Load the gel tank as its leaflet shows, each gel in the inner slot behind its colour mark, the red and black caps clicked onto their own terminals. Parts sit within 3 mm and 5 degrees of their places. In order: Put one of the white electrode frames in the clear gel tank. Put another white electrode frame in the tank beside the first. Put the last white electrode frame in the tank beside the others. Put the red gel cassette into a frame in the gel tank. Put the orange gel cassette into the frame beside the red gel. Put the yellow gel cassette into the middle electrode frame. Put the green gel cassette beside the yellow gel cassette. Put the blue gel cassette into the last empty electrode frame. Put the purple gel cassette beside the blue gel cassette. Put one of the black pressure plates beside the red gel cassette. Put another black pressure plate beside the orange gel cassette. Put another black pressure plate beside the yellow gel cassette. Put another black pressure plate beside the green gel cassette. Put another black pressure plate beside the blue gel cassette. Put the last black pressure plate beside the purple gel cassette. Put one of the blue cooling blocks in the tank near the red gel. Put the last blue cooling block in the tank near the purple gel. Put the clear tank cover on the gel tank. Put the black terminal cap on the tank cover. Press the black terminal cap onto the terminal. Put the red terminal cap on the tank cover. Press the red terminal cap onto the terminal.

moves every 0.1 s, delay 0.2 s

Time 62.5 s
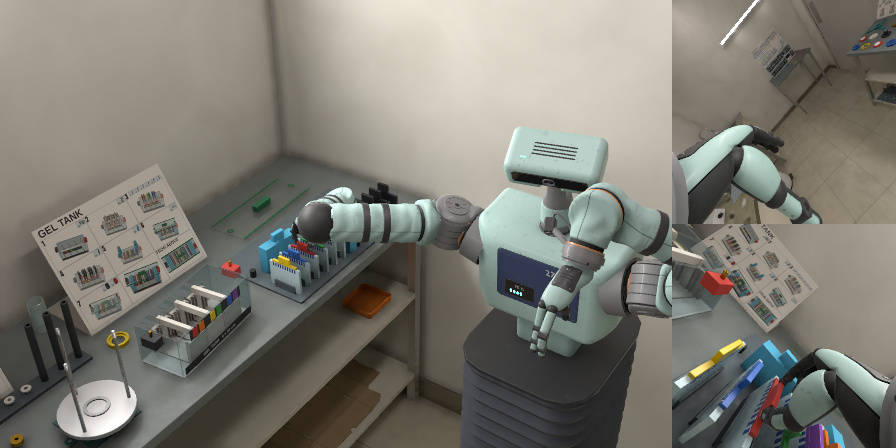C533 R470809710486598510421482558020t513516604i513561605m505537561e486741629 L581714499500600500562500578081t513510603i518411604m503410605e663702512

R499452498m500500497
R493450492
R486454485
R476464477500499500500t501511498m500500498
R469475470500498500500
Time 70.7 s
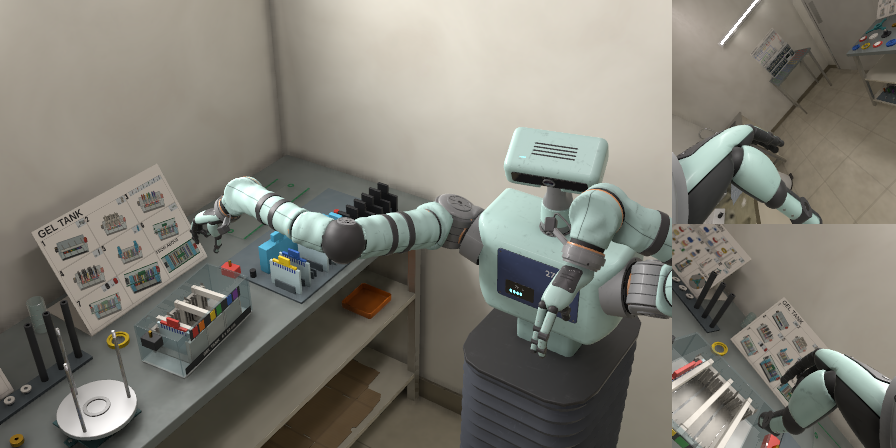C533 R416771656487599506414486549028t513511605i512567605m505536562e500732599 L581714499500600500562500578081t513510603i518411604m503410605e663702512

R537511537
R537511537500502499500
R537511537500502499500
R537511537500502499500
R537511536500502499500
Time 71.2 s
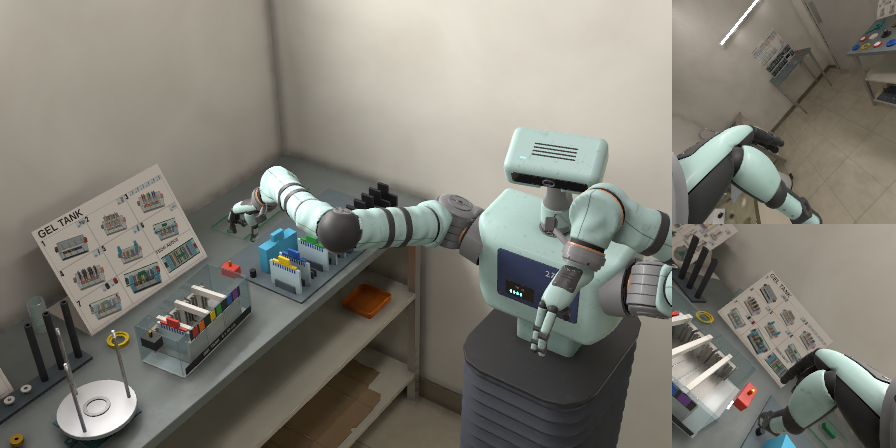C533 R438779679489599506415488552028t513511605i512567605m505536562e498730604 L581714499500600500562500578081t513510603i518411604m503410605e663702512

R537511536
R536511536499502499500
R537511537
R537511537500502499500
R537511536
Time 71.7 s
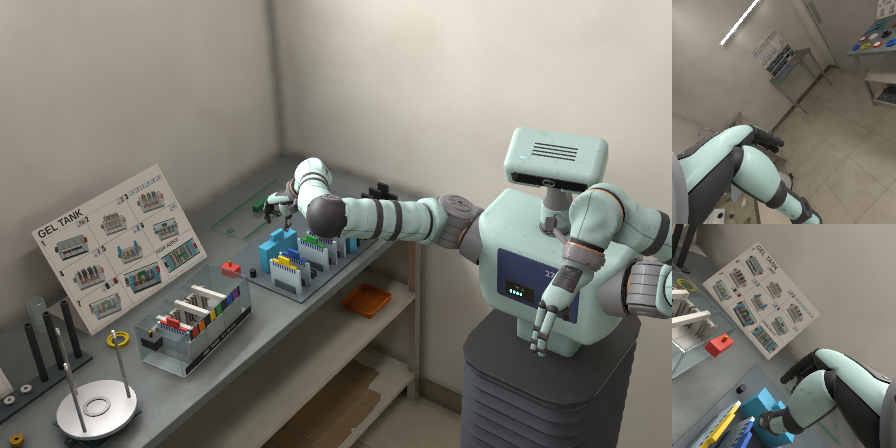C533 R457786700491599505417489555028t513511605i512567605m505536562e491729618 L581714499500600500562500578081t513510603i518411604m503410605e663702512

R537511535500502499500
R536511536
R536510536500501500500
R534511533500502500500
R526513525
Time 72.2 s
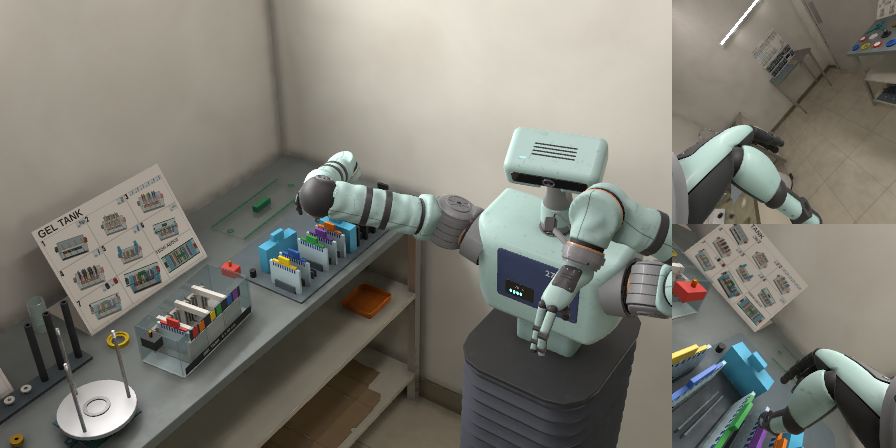C533 R476793722492600505418490557028t513511605i512567605m505536562e487730641 L581714499500600500562500578081t513510603i518411604m503410605e663702512

R518514516500501499500
R509513507
R503510501
hold
hold
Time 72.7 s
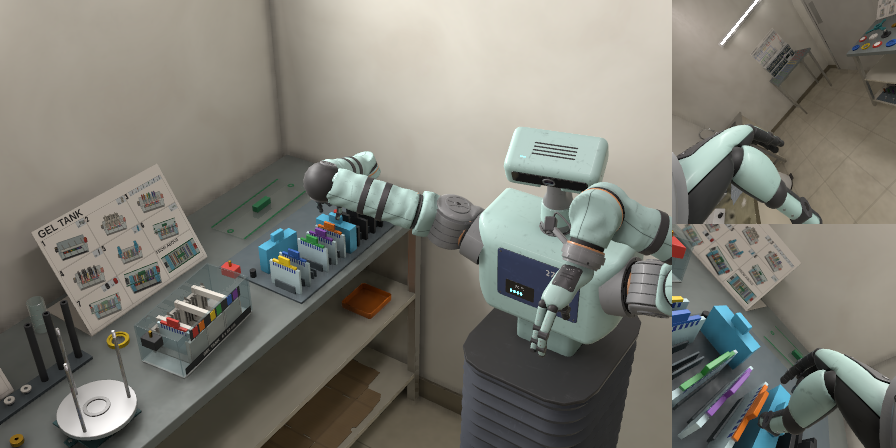C533 R488801734493600505419491559028t513511605i512567605m505536562e489732658 L581713499500600500562500578081t513510603i518411604m503410605e663702511

hold
R501505501
R501511500
R501512500
R500510500t499503500i500497500
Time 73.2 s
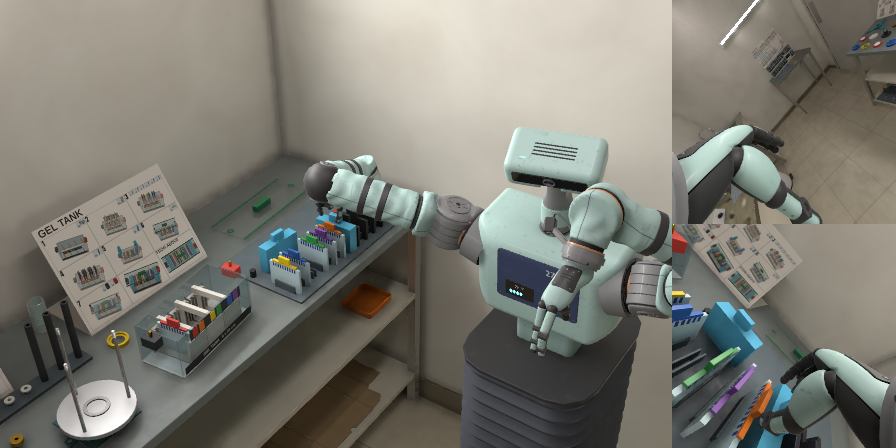C533 R488804734493600505420491559028t513511605i512567605m505536562e489733659 L581714499500600500562500578081t513510603i518411604m503410605e663702511

R500506500t499505500i500495500
R501502500t500505500i500495500
R502500500t500505500i500494500
Rt500505500i500494500
Rt500501500i500498500
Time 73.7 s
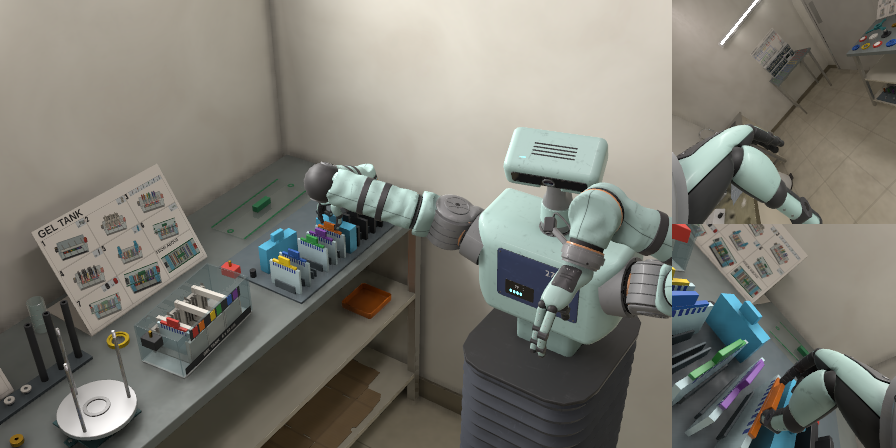C533 R487809734493600505420491559023t512515605i512563605m505536562e489734661 L581714499500600500562500578081t513510603i518411604m503410605e663702511

Rt501505499i501494499m500500499
Rt501509498i502490498m500500497
Rt501511498i502489498
R501499500t500512498i501487497m500500497
R501499499m500500497
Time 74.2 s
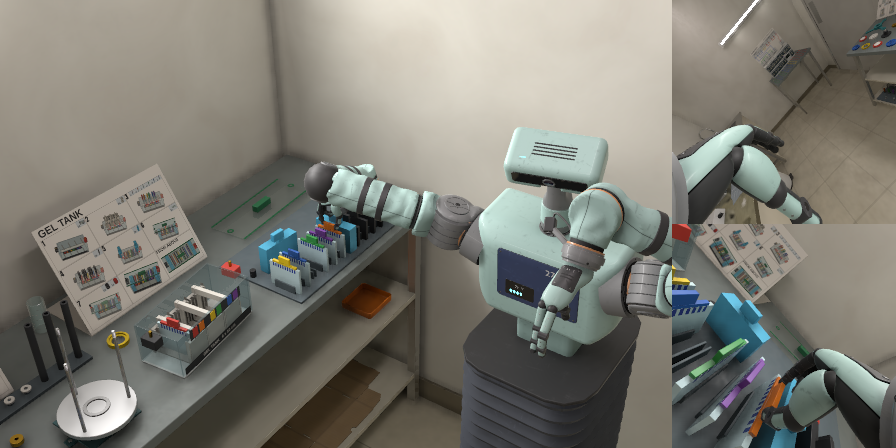C533 R487809734493600505420491559019t513517604i513561606m505537561e489734661 L581714499500600500562500578081t513510603i518411604m503410605e663702511

hold
Rt501511498m500500497
hold
hold
R502486500m500500498
R502472500
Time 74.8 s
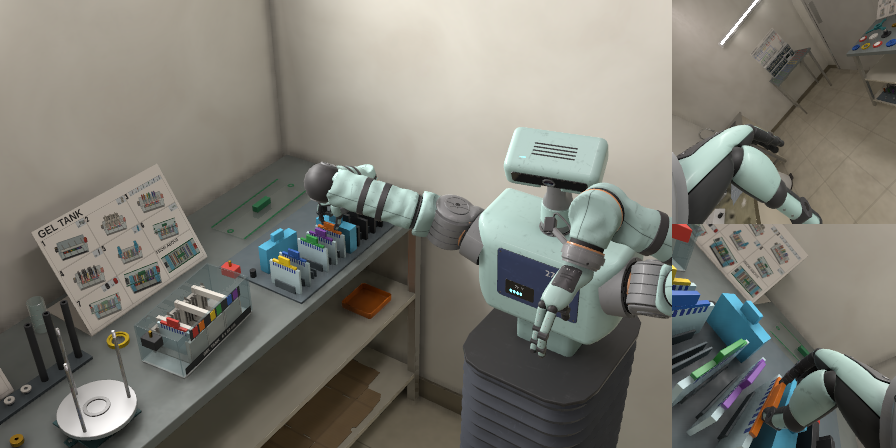C533 R487809734493600505420491559019t512517605i512561605m505537556e489734661 L581714499500600500562500578081t513510603i518411604m503410605e663702511

R501460500
R501452500m500501498
R498449496
R493450492
R483458483
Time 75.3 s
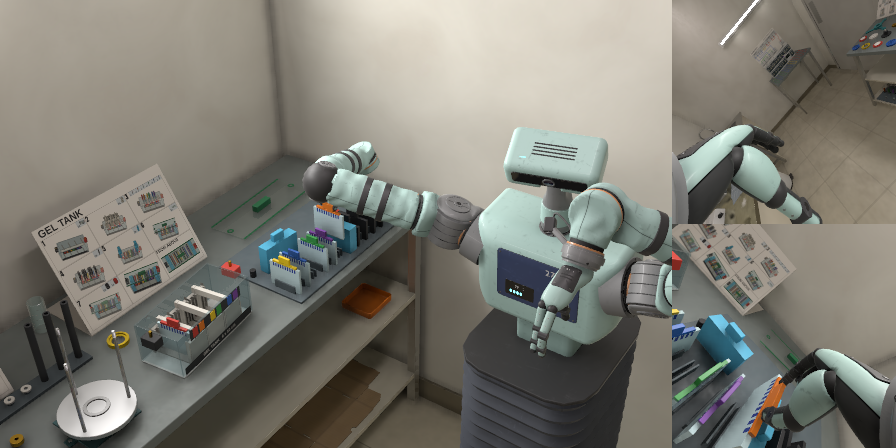C533 R487791733493600505420492559019t513517605i512560605m505537553e489730655 L581714499500600500562500578081t513510603i518411604m503410605e663702511

R474470474500499501500
R468483467500498501500
R465492464500498500500
R464497464499498500500
R465499464499498500500
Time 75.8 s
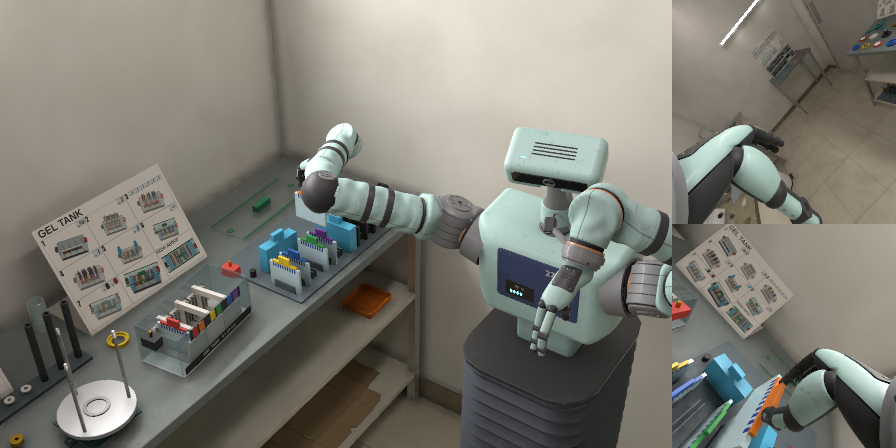C533 R474774719493600505419491558020t513517605i512560605m505538553e488727638 L581714499500600500562500578081t513510603i518411604m503410605e663702511

R465499464500498501500
R465499464500498501500
R465499464
R464499464500498500500
R464499464
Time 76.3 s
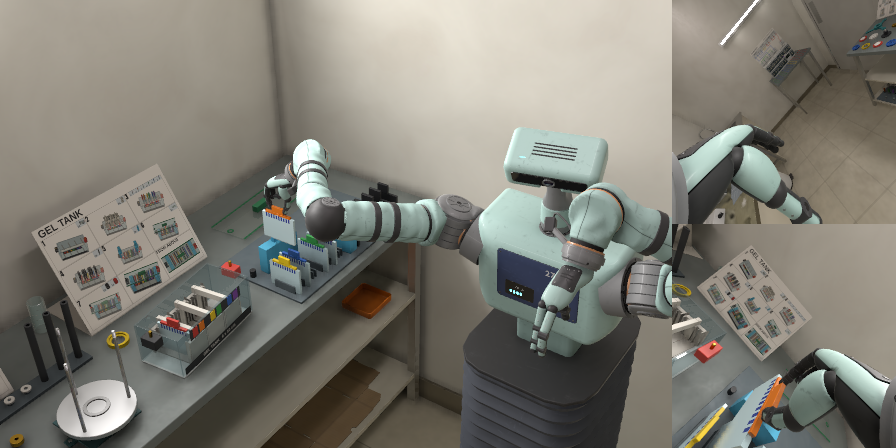C533 R454775698493600505417491555020t513517605i512560605m505538553e491731617 L581714499500600500562500578081t513510603i518411604m503410605e663702512

R465498464499498501500
R465498464
R465499464500499500500
R465499464500498500500
R464498464
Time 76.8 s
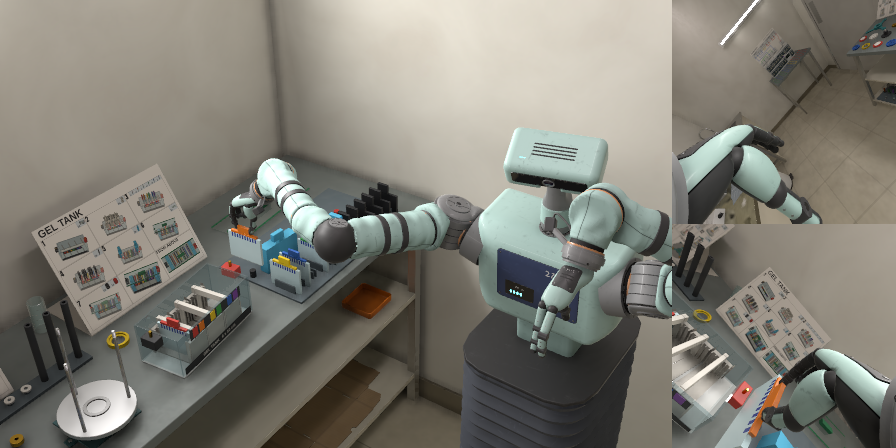C533 R434775677493600504416492553020t513517605i512560605m505538553e496736604 L581714499500600500562500578081t513510603i518411604m503410605e663702512

R464498465500498501500
R464498464500498501500
R465498464
R465499465500498501500
R467499467
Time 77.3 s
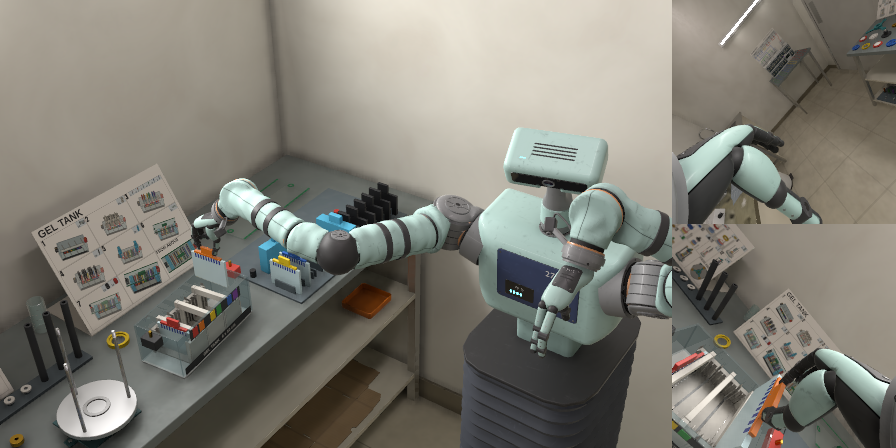C533 R414775655493600505414492550020t513517605i512560605m505538553e497741600 L581714499500600500562500578081t513510603i518411604m503410605e663702512

R471499471499498501500
R478503478
R486508486
R494510494
R500509499
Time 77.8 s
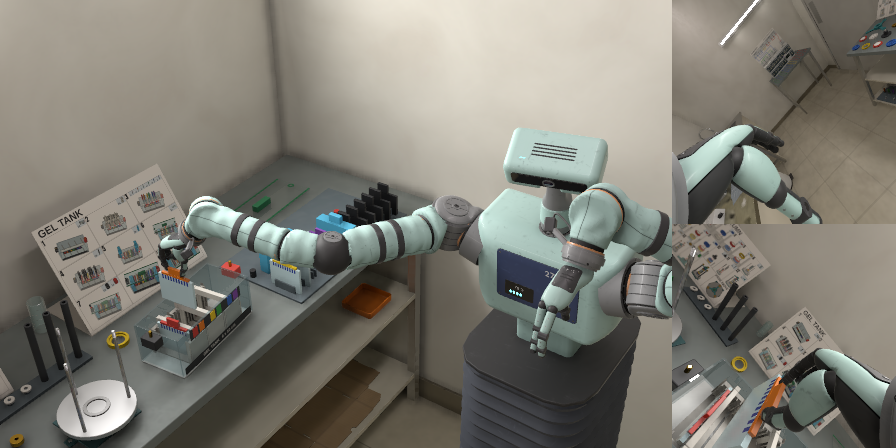C533 R399777638493600504413492548020t513517605i512560605m505538553e493745606 L581714499500600500562500578081t513510603i518411604m503410605e663702512

R502504501
R502499501
hold
hold
hold
